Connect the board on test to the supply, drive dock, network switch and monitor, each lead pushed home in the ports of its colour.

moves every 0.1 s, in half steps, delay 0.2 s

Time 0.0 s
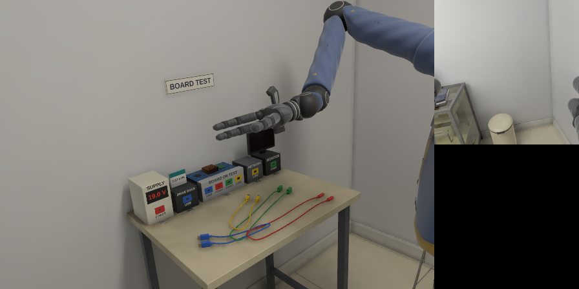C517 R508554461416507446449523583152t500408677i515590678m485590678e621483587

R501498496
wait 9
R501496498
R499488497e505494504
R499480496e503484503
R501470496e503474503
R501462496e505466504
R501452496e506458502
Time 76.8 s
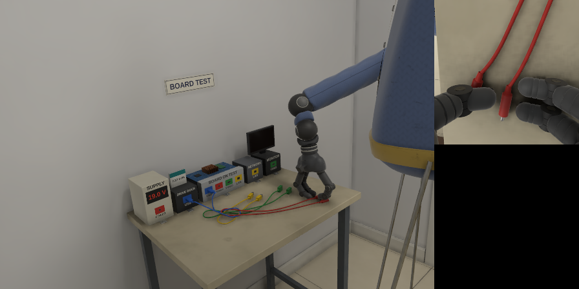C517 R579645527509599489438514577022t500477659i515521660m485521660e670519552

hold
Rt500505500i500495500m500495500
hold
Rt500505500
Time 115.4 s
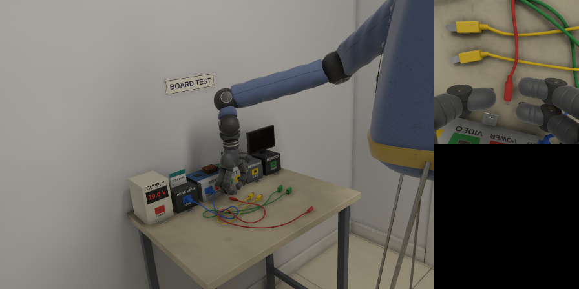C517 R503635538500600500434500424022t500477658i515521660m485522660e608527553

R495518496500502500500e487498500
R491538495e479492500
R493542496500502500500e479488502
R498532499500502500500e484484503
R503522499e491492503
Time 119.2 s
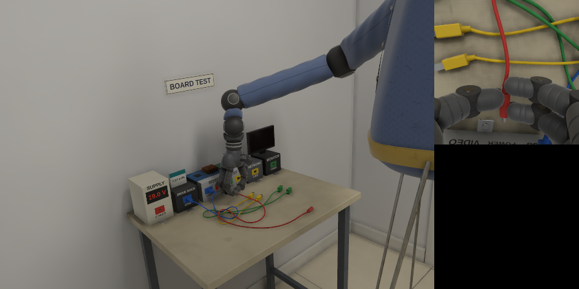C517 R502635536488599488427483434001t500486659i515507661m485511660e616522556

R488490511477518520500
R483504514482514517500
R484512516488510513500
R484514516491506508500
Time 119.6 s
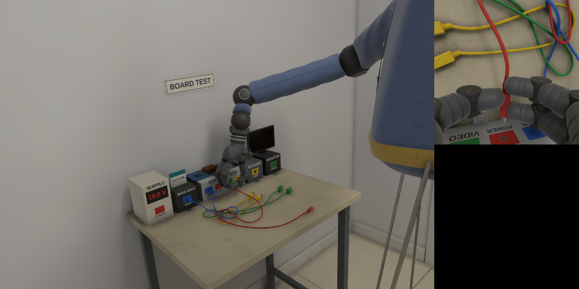C517 R498632538473593475423464447001t500486659i515507661m485511660e626524556

R487516515494504505500
R491508508499502504500
hold
hold
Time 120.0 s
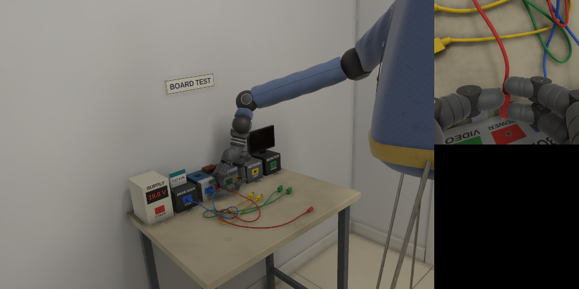C517 R495635542469591472423459452001t500486659i515507661m485511660e626526555

hold
hold
R499498497
hold
hold
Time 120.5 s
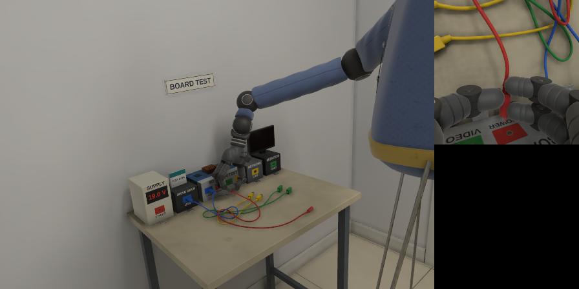C517 R496635542468591472423458452001t500486659i515507661m485511660e627526555

hold
hold
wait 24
R492496504503490503500
R486496510506482506500
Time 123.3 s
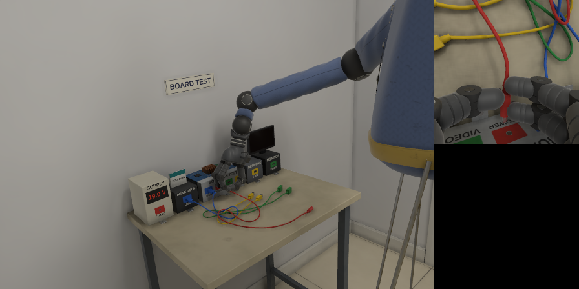C517 R495635542468591472423458452001t500486659i515507661m485511660e627526555

R486496510
R491496510
R494496506
R496496505
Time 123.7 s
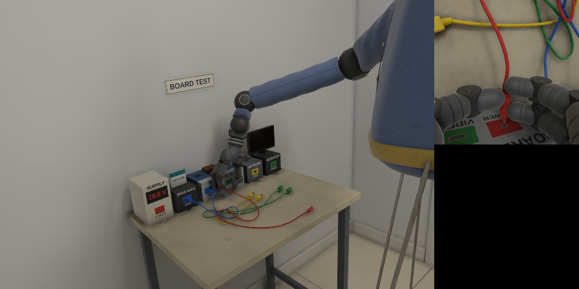C517 R493635544468591472428458445001t500486659i515507661m485511660e624526555

R496498505
R494498506
R494498506
R493498508
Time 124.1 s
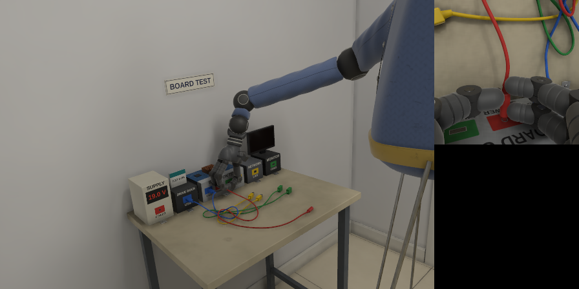C517 R492635545468591472428458444001t500486659i515507661m485511660e623525555

hold
R494496506500500500500
hold
hold
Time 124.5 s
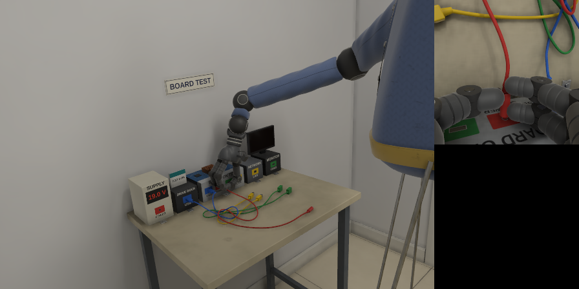C517 R492635546468591472429458444001t500486659i515507661m485511660e622526555

R491498508503494503500
R490498512505488504500
R489496515503490503500t500526480i500475483m500478486
R486496517
R484494518
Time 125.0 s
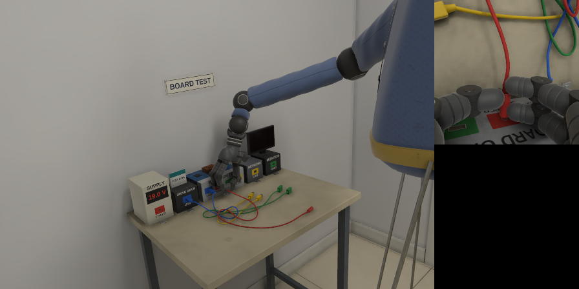C517 R492635546468591472432458440001t500486659i515507661m485511660e622525555

R481494519
hold
R484494518
R488494513e488490505
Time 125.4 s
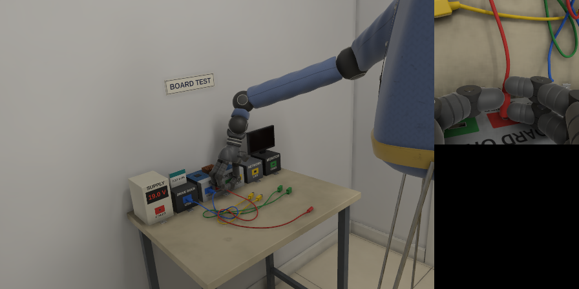C517 R492636546468591472433458439001t500486659i515507662m485511660e621525555

R489494509
R489494509
hold
R489494509
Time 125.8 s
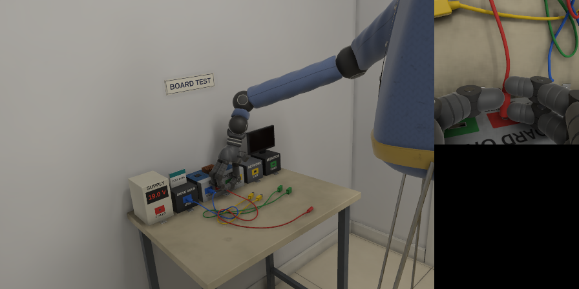C517 R492636546468591472433458439001t500486659i515507662m485511660e621524556

hold
hold
R489494509502494501500
R491494510503490503500
R488494513503492503500
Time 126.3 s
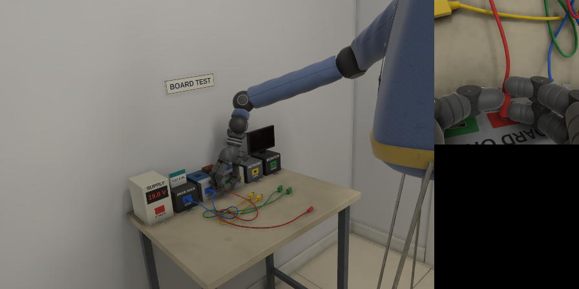C517 R492636546468591472433458439001t500486659i515507662m485511660e621524556

R485494514
R483494515
R481494519
R481494519
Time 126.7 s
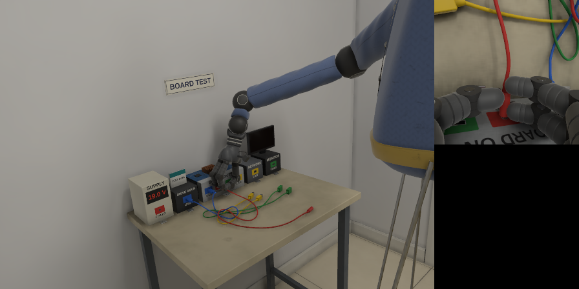C517 R492636546469591472436458435001t500486659i515507662m485511660e621524556

R482494517
R485494514
R489494509
R489494507
